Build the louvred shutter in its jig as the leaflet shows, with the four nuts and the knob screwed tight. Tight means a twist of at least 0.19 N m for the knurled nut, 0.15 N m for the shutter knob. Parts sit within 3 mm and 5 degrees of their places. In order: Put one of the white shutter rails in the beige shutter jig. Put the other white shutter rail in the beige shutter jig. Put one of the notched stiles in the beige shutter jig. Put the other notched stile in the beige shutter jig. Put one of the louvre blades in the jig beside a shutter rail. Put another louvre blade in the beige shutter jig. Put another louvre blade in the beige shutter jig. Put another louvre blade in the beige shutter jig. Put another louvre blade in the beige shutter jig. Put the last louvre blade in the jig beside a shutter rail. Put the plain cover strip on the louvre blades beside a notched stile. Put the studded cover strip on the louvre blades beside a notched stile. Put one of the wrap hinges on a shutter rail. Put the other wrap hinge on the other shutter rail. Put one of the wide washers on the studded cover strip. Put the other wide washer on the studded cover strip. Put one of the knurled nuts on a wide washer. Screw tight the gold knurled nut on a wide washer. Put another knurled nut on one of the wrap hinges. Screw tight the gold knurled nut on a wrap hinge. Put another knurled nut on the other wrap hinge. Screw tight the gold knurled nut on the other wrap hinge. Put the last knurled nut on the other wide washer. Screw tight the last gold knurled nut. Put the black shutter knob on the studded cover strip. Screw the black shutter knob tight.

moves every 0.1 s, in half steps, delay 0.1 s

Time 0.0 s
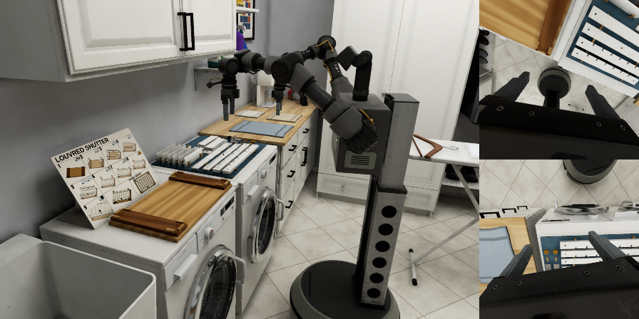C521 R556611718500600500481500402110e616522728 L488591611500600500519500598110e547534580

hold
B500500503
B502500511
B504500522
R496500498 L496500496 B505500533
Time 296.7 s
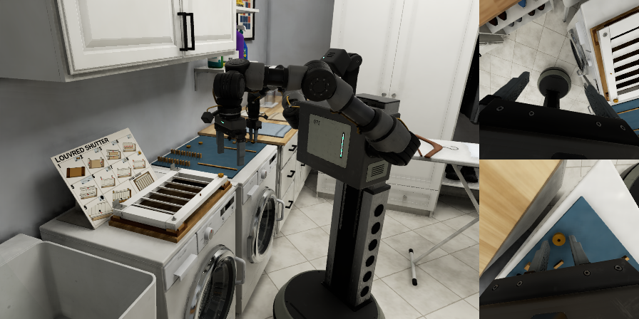C521 R521665752500600500556500417038e557560710 L494591483500600500447500585110e558534499

R500512498
hold
hold
R500498500500500500479
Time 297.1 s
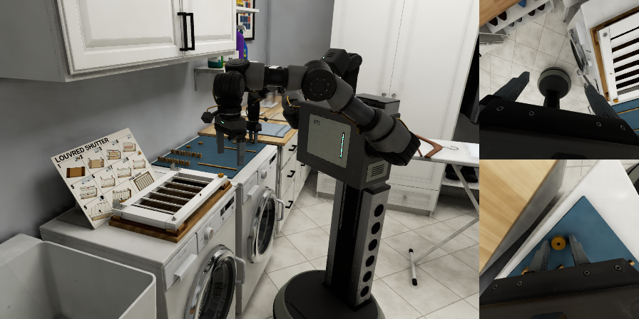C521 R521668752500600500556500417038e556562711 L494591483500600500447500585110e558534499

hold
hold
hold
hold
hold
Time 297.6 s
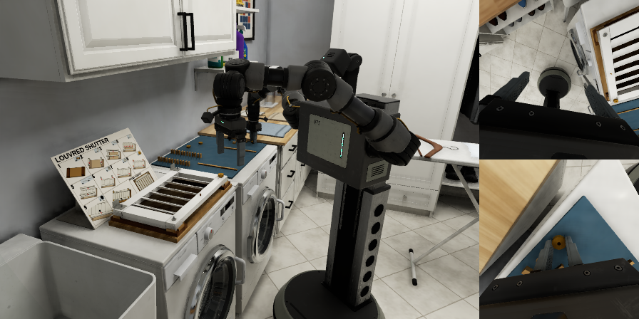C521 R521667752500600500556500417024e556562711 L494591483500600500447500585110e558534499

R500500500500500500492
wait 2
R500476500
R502450500
R502424500
R502410498
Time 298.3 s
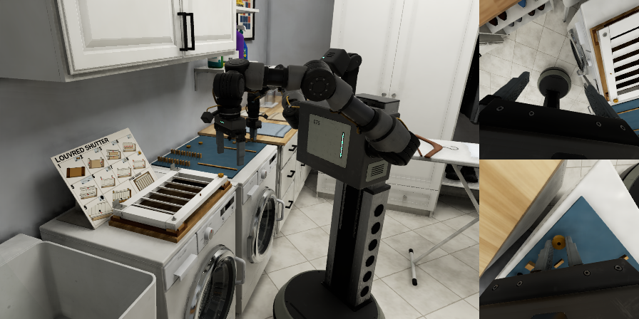C521 R521661752500600500556500417024e557559710 L494591483500600500447500585110e558534499

R500408498
R500420498
R500452500
hold
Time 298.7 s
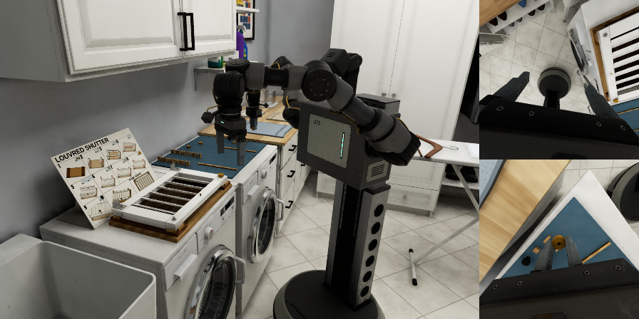C521 R521644752500600500556500417024e558548705 L494591483500600500447500585110e558534499

hold
hold
hold
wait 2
R502498500
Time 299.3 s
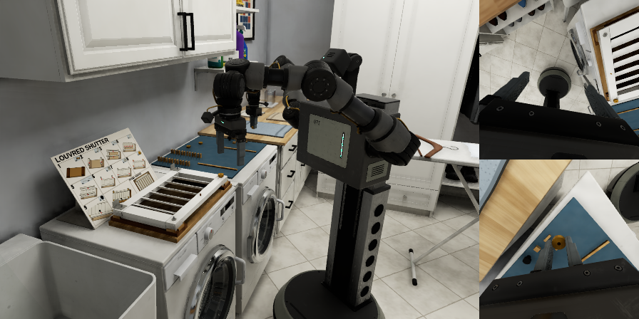C521 R521643752500600500556500417024e558546705 L494591483500600500447500585110e558534499

hold
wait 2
R500498498 B501500503
B507500513
B515500528
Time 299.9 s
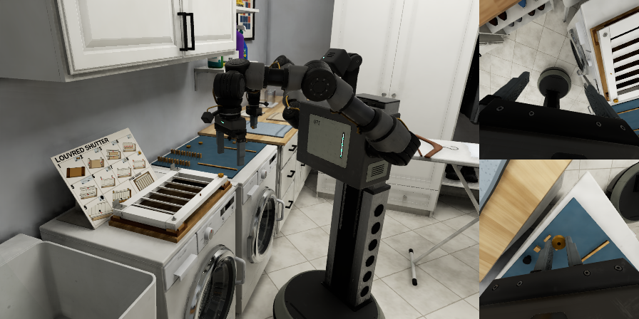C521 R521643752500600500556500417024e558546705 L494591482500600500447500585110e558534499

R493498493 L497504492e509488491 B523501539
Le509490493 B529501547
L499504490 B534501554
R500498498 B537501561
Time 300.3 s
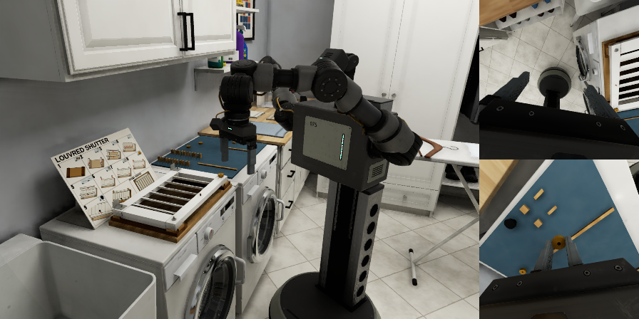C521 R491643733500600500567500425024e534546691 L500591462500600500437500577110e563533487

B539502567
B539502569
B538501566
B535501560
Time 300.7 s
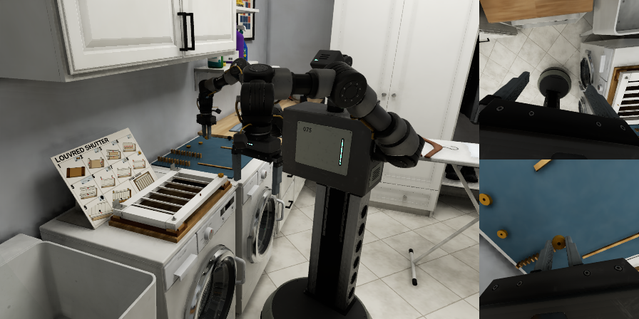C521 R448643694500600500580500441024e499546662 L513591431500600500422500563110e570533468

B529500552
B523500543
L501496506 B515500528
R503500506 B508499516
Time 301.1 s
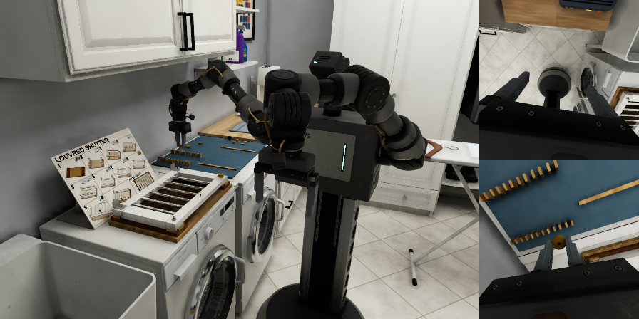C521 R422643657500600500589500454024e477546634 L527591408500600500413500550110e577533454

R505500509 L499496506e488510503
hold
hold
hold
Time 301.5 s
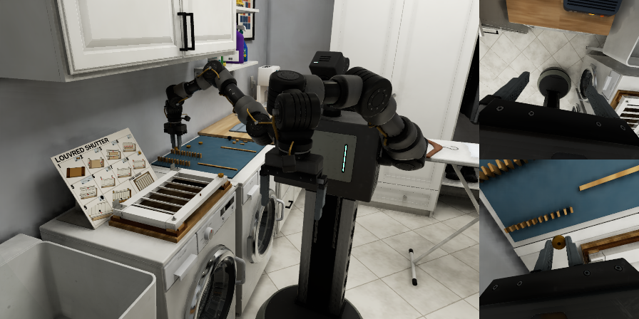C521 R419643653500600500590500456024e474546630 L529591406500600500412500548110e577534452

L500502496
hold
hold
hold
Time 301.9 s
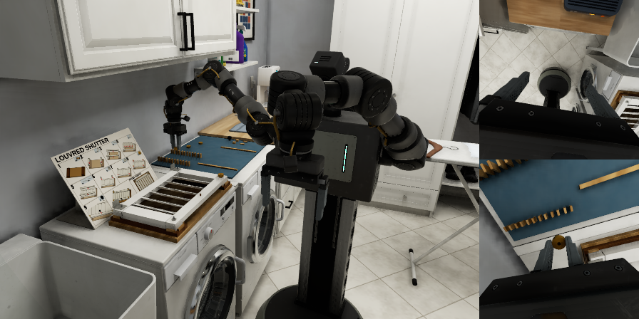C521 R418643652500600500590500456024e474546630 L530591405500600500412500547110e577534452

hold
hold
R497498477500488500500 B500500500
R493498453500476500500
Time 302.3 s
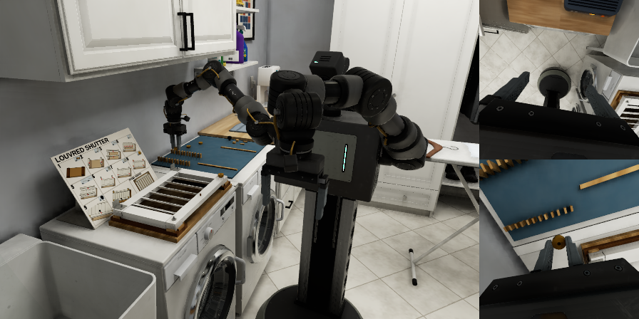C521 R418643652500600500590500456024e474546630 L530591405500600500412500547110e577534452

R488500430500464500500
R486500416500458500500
R482500395500448500500
R479498383500440500500
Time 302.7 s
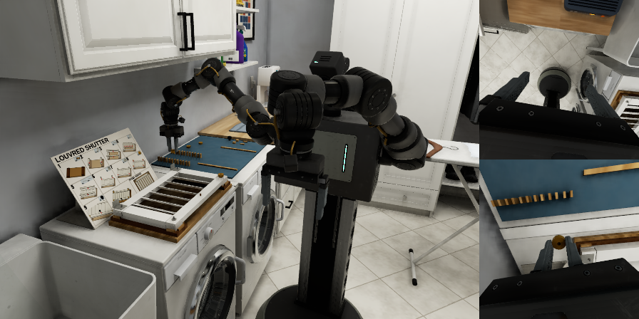C521 R416643640500600500597500478024e472543627 L530591405500600500412500547110e577534452

R478498373498436500500
R478500373498436500500
R477500370500434500500
R477500370500432500500
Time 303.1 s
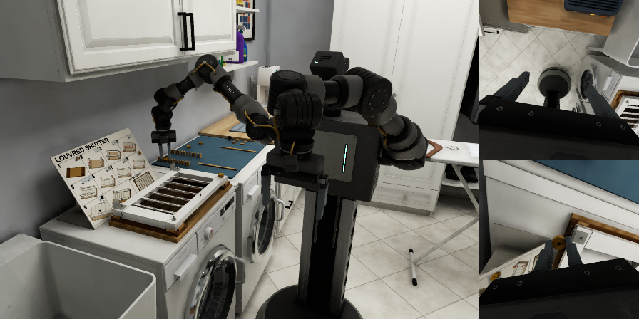C521 R411643615500600500598500521024e466539618 L530591405500600500412500547110e577534452

R477500370498434500500
R477500368498434500500
R479498371500434500500
R477498370500432502500
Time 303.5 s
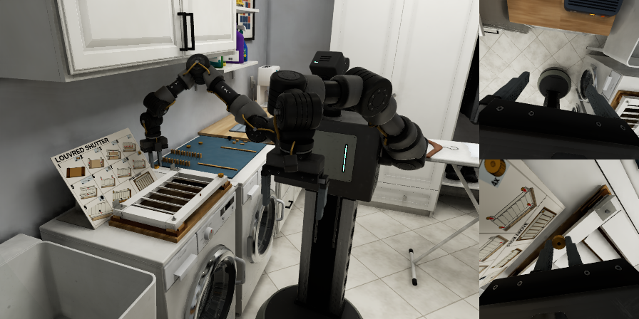C521 R406643588500600500577500564024e457538606 L530591405500600500412500547110e577534452

R477500370498434502500
R477500370498434500500e460500409
R477500370498434500500
R477498370500436500500
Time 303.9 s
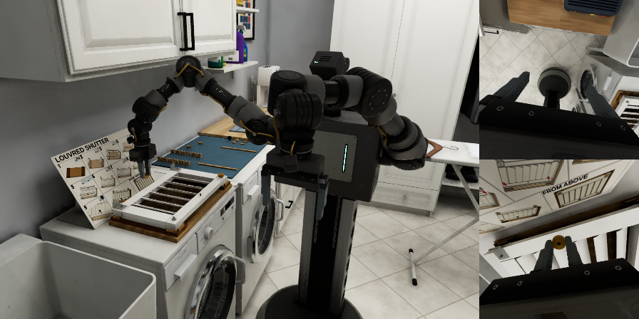C521 R401643562500600500539500592024e448539590 L530591405500600500412500547110e577534452

R478498375498446502500
R479500385498454502500
R483502403498458502500
R487506424500462500500
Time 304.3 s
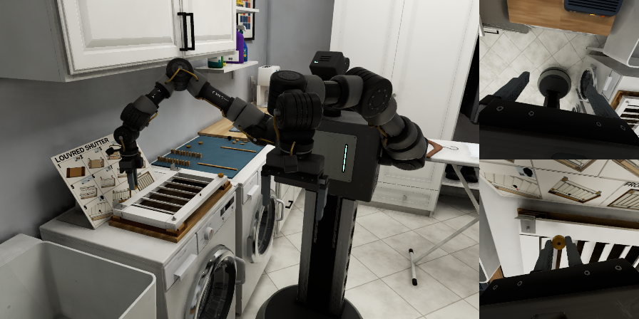C521 R396643537500600500500500600024e442539569 L530591405500600500412500547110e577534452

R490508447500468500500
R494510467498478500500
R496506485498490502500
R498502498
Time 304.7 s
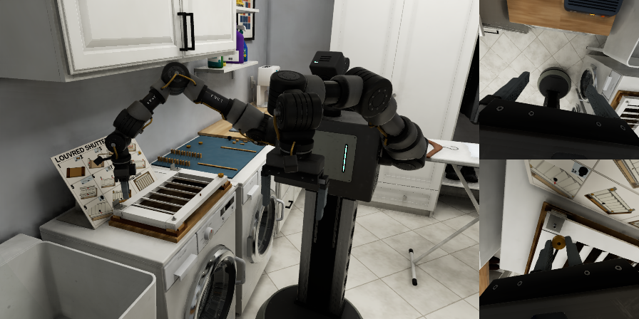C521 R394645524501600500477500597024e441541557 L530591405500600500412500547110e577534452

hold
R502498502500500500500
hold
R494504497
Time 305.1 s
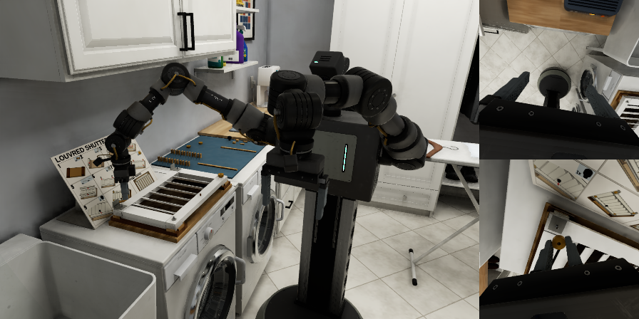C521 R394646524500600500476500597024e441542557 L530591405500600500412500547110e577534452

R480512496
R474518495
R480520496
R490518497
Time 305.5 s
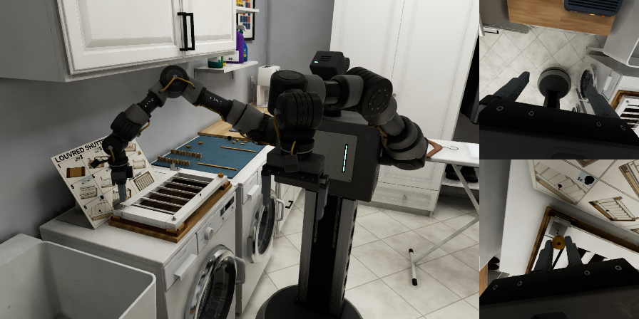C521 R391648523500600500476500597024e439544554 L530591405500600500412500547110e577534452

R496514500
R500510500
R502508500
R500508500
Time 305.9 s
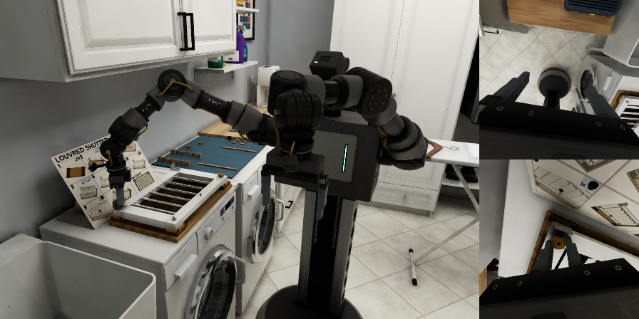C521 R389651523500600500476500597024e438547553 L530591405500600500412500547110e577534452

R500508500
R500506500
hold
hold
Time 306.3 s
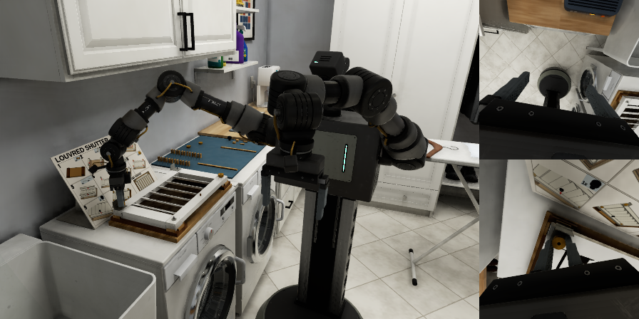C521 R390652523500600500476500597024e438548553 L530591405500600500412500547110e577534452

hold
R500502500500546500500
R500502500500594500500
R500502500500618500500
R500502500500620500500
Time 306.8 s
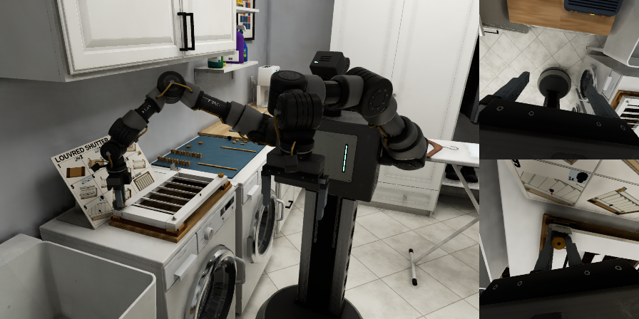C521 R390652523500600500506500600024e437549555 L530591405500600500412500547110e577534452

R500502500500620500500
R500502500500614500500
R500502500500574500500
R500502500498530500500
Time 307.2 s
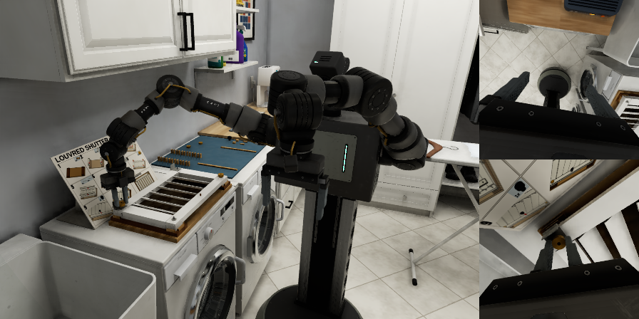C521 R389652523499600500577500564024e435554559 L530591405500600500412500547110e577534452

hold
hold
R502500500500458500514
R502500500500416500506
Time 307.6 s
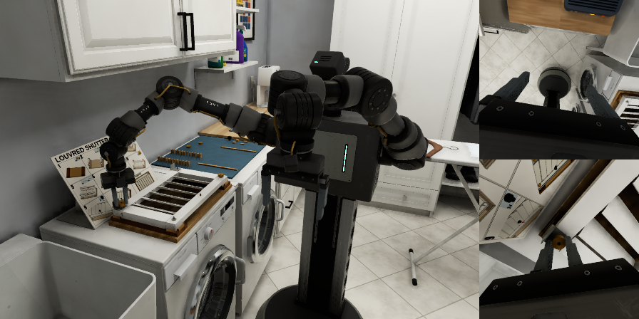C521 R389652523500600500585501553024e434555560 L530591405500600500412500547110e577534452

R504500500500394500500
R502500500502394500500
R502498500502392500500
R502498502500392500500
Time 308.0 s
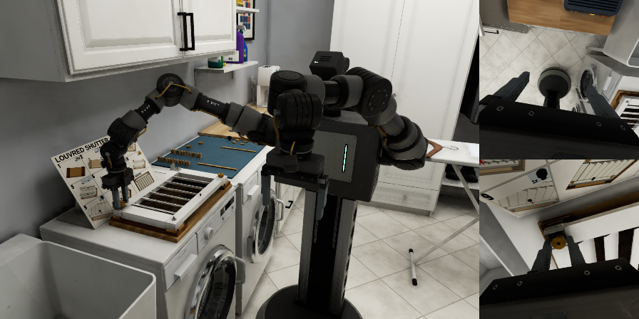C521 R390653523500600500535500594030e436551557 L530591405500600500412500547110e577534452

R502500504498392500500
R500500502498408500487
R500500500500484500500
R500498498500568500500
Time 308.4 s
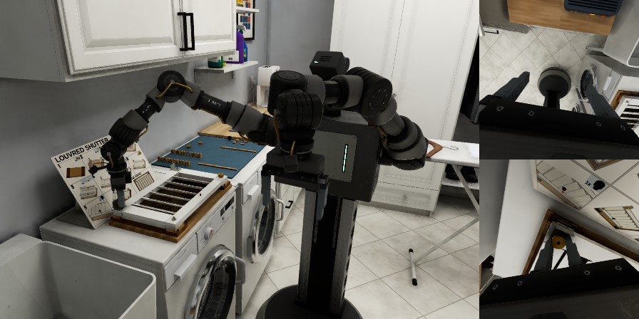C521 R390653523500600500464500593024e438548553 L530591405500600500412500547110e577534452

R500498498500616500500
R498498498500626500493
R498498498500628500504
R498498498500626500500
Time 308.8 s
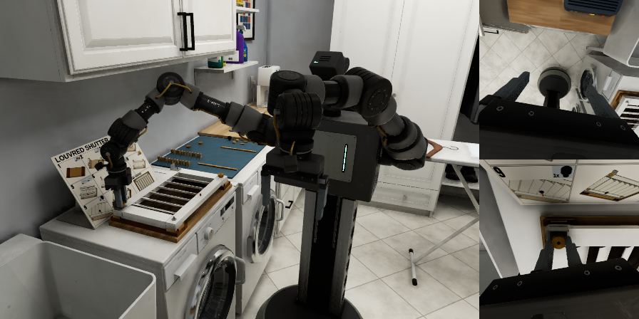C521 R390653523500600500527500596023e436551557 L530591405500600500412500547110e577534452

R498498500500626500500
R498498500500612500515
R498498500500528500507
R502500500500436500500
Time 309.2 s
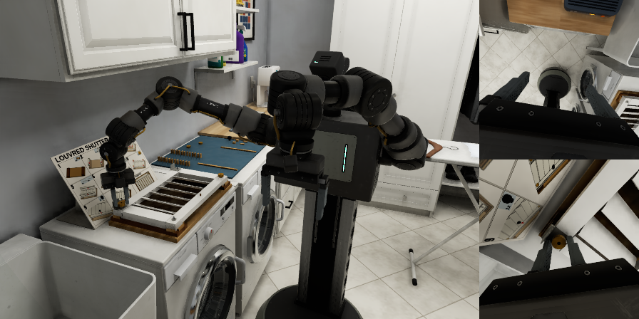C521 R390653522500600500590500543037e434556561 L530591405500600500412500547110e577534452

R504500500502384500500e513472477
R504498500502372500500
R502498502500372500500
R502500504500372500500
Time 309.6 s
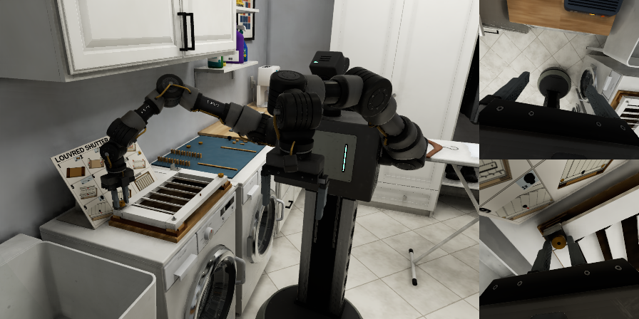C521 R390653522500600500549500587030e436551557 L530591405500600500412500547110e577534452

R500500504500372500500
R500500502500390500487
R502500500498474500500
R502500498498564500500
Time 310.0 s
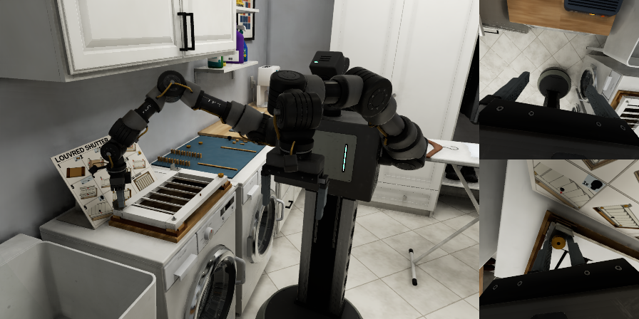C521 R390653523500600501465499594030e438547552 L530591405500600500412500547110e577534452

R500500498500618500500
R498500498500628500500
R498500498500628500500
R498500498500628500491
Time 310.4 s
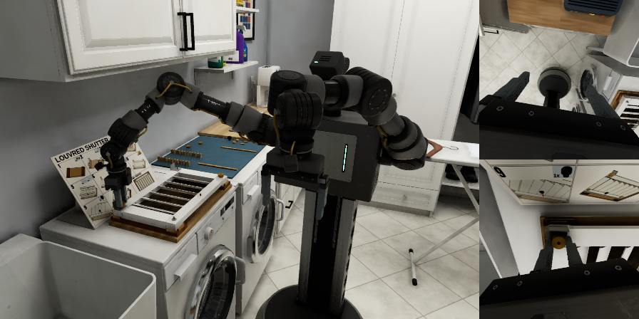C521 R390653523500600500526500597025e436550556 L530591405500600500412500547110e577534452

R498500498500626500500
R498500500500610500515
R500500500500526500505
R502500500500436500500
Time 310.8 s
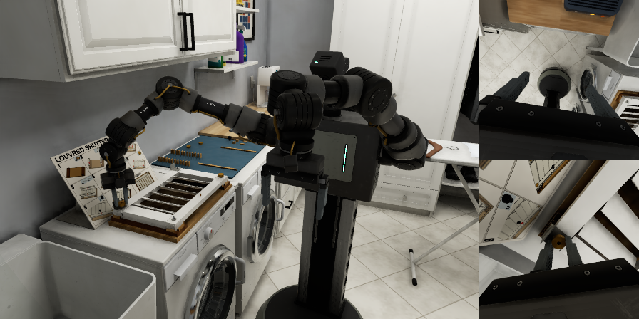C521 R390653522500600500590500543029e434555560 L530591405500600500412500547110e577534452

R502498500500384500500
R502498500500374500500
R502498502500372500500
R502500504500374500500
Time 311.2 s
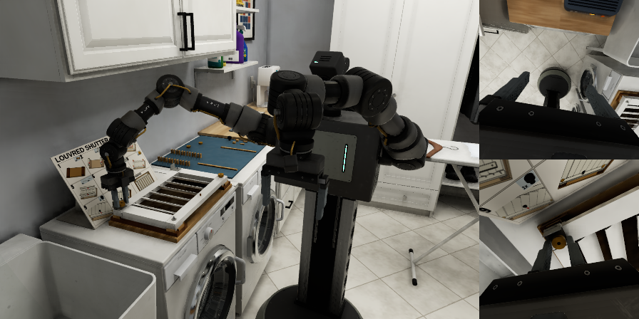C521 R390653522500600500549500587030e435552557 L530591405500600500412500547110e577534452

R502500504500374500500
R500500502498390500487
R500498500498470500500
R500498498500558500500
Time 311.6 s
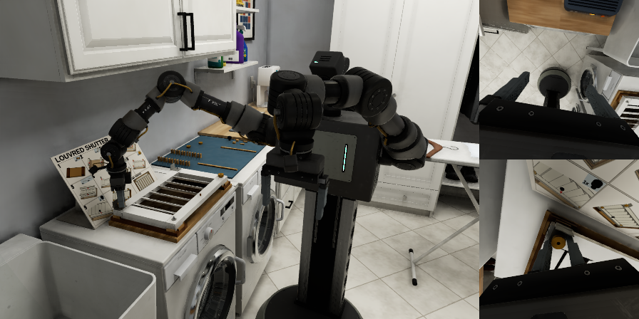C521 R390653523500600500465500594030e438548553 L530591405500600500412500547110e577534452

R500498498500608500500
R500498498500618500500
R500498498500618500500
R500498498500618500500
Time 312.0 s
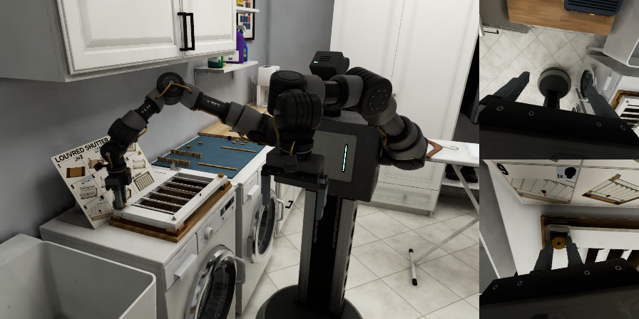C521 R390653523500600500521500598025e436551556 L530591405500600500412500547110e577534452

R498498498500618500500
R498498498500612500500
R500498500500570500500
R500498500500528500500
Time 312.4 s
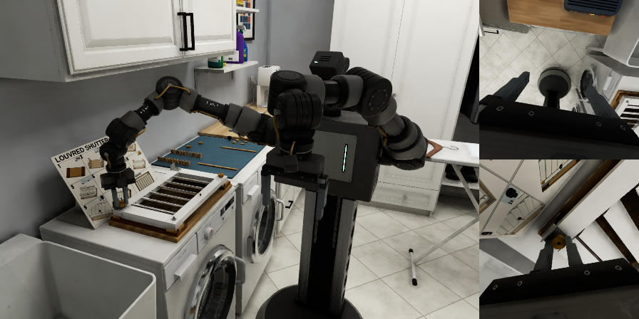C521 R390653522500600500586500551025e434555560 L530591405500600500412500547110e577534452

hold
hold
hold
R502498500500454500515
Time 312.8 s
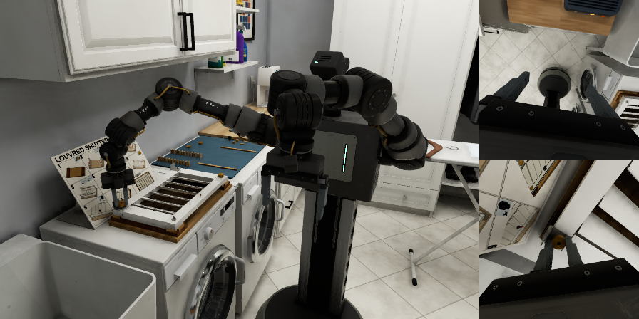C521 R390653522500600500592500540025e434556560 L530591405500600500412500547110e577534452

R502498502500408500505e510476483
R502498502500384500500
R502498502500382500500
R502498502500382500500
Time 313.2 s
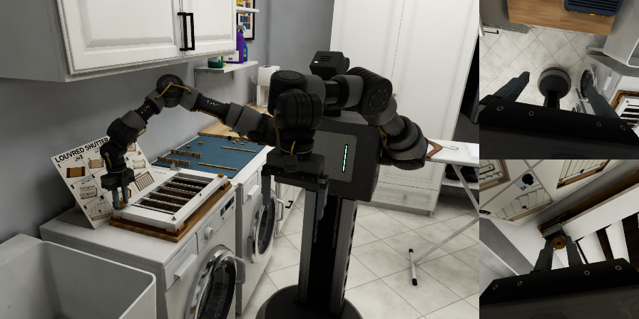C521 R390653523500600500552500586025e435552558 L530591405500600500412500547110e577534452

R502498502500382500500
R502500504500382502500
R500500502500398502487
R500500500500480500500
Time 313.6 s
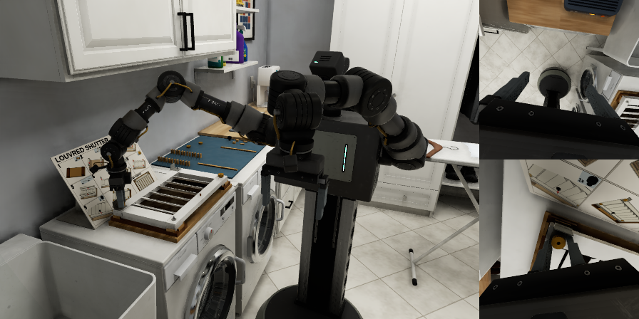C521 R390653523500600500472500596025e437548554 L530591405500600500412500547110e577534452

R500498498500566500500
R500498498500616500500
R500498498500626500492
R498498498500628500500
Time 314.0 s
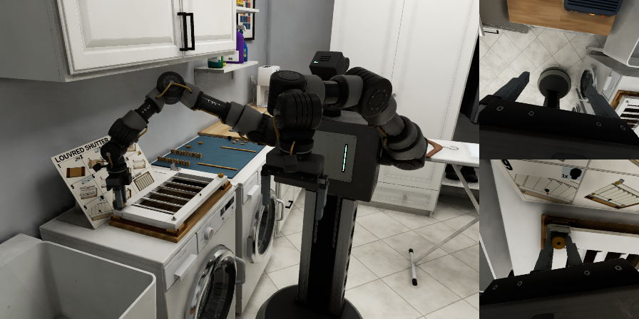C521 R390653523500600500515500599024e437549555 L530591405500600500412500547110e577534452

R498498498500628500500
R498498498500628500500
R498498498500610500515
R500498500500526500506
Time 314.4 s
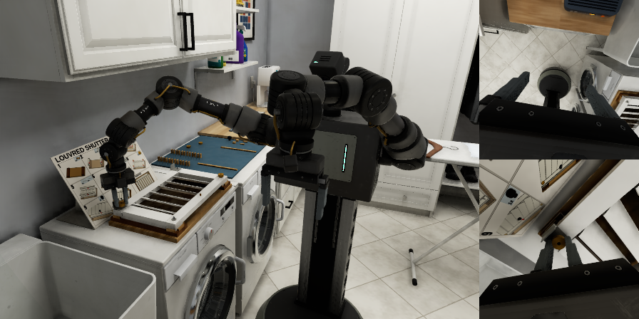C521 R390653522500600500587500550024e434554559 L530591405500600500412500547110e577534452

R502498500500436500500
R504500500500384500500
R504500500500372500500
R502500502500372500500
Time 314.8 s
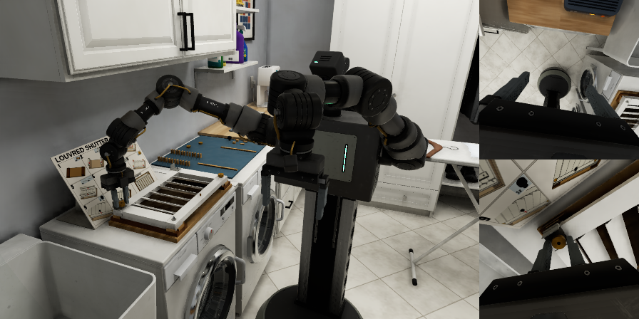C521 R390653522500600500559500581030e435553558 L530591405500600500412500547110e577534452

R502498504500372500500
R500498504500374500500
R500498502500392500487
R500500500500472500500
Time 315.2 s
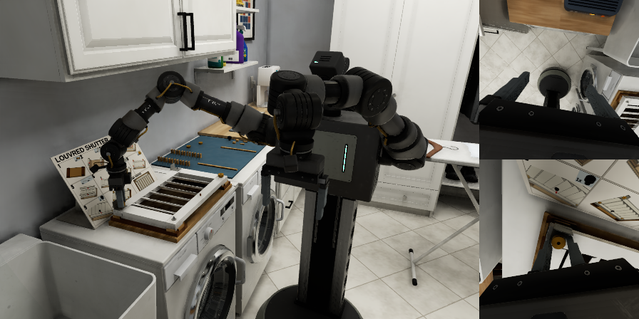C521 R390653523500600500474500597030e437549554 L530591405500600500412500547110e577534452

R502500498500564500500
R500502500498616500500
R500502498498628500500
R500502498500628500500
